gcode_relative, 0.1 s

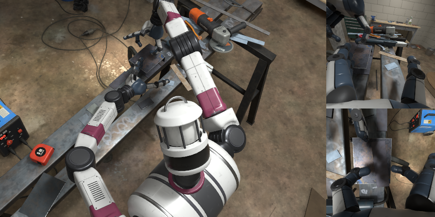R 645 -460 74, 3 38 -92, 99 9 7, 44, tips 0 -31 129, 23 102 129, 0 30 131, -23 102 130. L 536 -384 80, -1 -99 -10, -100 1 4, 126, tips 0 76 145, 23 -74 147, 0 -74 146, -23 -74 146. Camera 3 366 1288, 27 -45 -85, -77 -64 9

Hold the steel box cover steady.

T1 G91 G1 X0.0 Y0.0 Z0.0 A0.0 B0.0 C0.0 S43.5
T2 G91 G1 X0.1 Y-0.2 Z-1.5
